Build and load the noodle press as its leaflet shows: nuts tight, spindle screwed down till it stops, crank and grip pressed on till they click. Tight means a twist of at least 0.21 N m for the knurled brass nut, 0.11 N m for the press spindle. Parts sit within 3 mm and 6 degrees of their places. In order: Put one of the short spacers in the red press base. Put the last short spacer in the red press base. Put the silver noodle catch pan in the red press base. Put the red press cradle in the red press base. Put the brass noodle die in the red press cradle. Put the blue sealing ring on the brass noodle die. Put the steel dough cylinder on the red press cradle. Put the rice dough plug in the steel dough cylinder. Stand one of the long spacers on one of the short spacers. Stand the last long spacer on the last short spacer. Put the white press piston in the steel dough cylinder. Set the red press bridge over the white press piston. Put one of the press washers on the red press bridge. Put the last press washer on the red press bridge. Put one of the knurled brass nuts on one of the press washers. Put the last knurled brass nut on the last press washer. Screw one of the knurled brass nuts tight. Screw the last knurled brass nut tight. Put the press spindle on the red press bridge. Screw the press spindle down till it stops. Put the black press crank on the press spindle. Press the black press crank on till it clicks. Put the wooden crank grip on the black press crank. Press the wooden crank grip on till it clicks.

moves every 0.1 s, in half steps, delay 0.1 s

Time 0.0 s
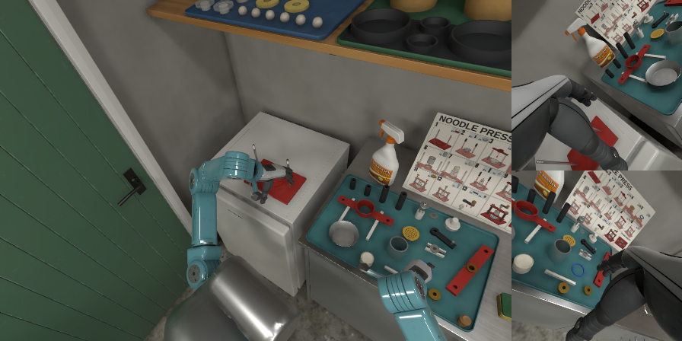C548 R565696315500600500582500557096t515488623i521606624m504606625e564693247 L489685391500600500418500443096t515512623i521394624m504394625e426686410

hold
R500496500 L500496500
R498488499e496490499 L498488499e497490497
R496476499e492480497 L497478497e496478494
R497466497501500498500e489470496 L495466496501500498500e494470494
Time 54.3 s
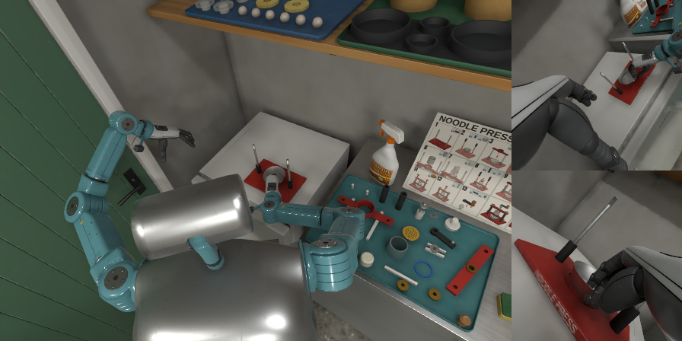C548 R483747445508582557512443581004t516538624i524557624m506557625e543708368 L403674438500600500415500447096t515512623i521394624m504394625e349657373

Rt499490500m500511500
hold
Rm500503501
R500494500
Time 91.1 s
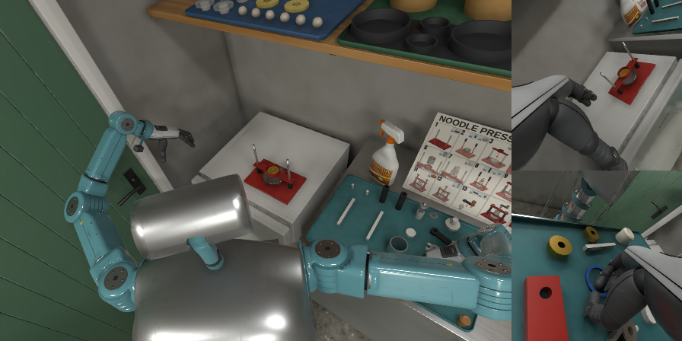C548 R603742339498600501401498514000t517536606i518557608m506543574e589655299 L402674438500600500415500447096t515512623i521394624m504394625e349658373

Ri500495500
Rt500502500i500495500
Rt500503500
Ri500499500
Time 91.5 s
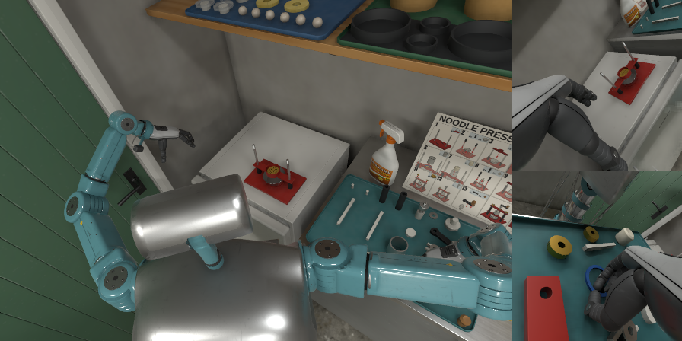C548 R603742339497600501401497514000t517537607i519554608m506543574e589655299 L402674438500600500415500447096t515512623i521394624m504394625e349658373

Rt500500499i500498499m500500499
Rt501502498i501496498m500500497
hold
R502500501m500500497
R503490499m500500497
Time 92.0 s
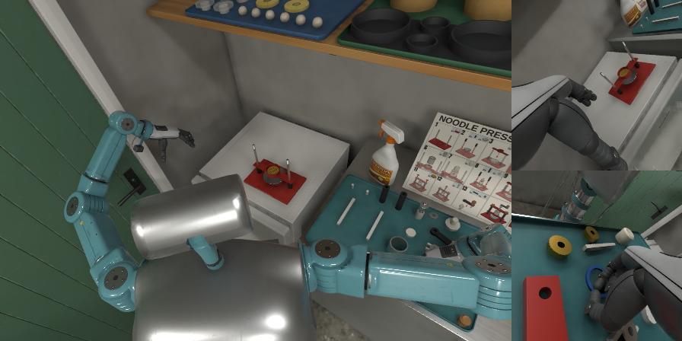C548 R603742339497600501401497514000t518537606i519553607m506543572e589655299 L402674438500600500415500447096t515512623i521394624m504394625e349658373

R503478499t500503499m500500497
R500462500m500500497
R500448500
R500430500m500500497
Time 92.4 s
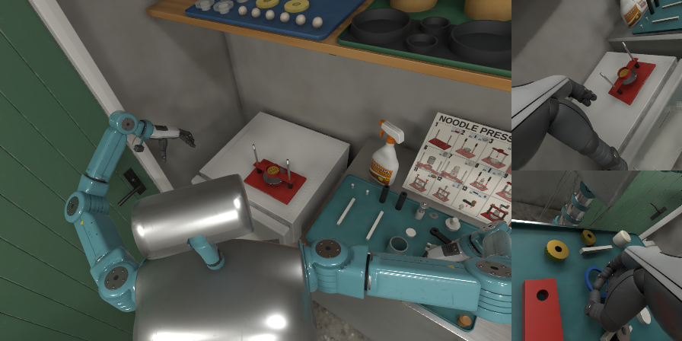C548 R603736339498600501401498514000t518537606i519553608m507543568e588652295 L403674438500600500415500447096t515512623i521394624m504394625e349657373

R497414503
R488400511500502500500
R473402524500508500500i500496498m500501498
R452418543500516500500
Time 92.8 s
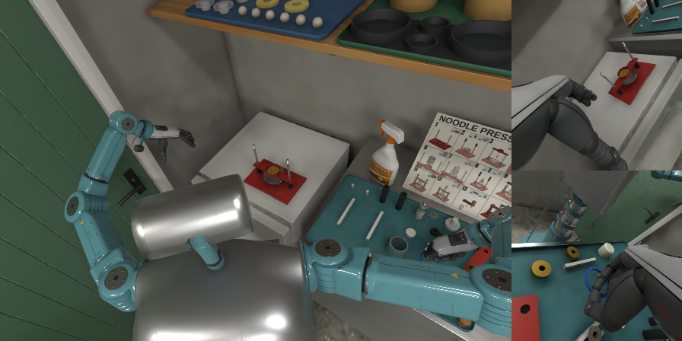C548 R602717341498600501401498515000t518537606i519553608m507544566e585646289 L403674438500600500415500447096t515512623i521394624m504394625e349657373

R434440562499520502500
R422464573499524502500
R417480577501526503500
R416486579501528503500
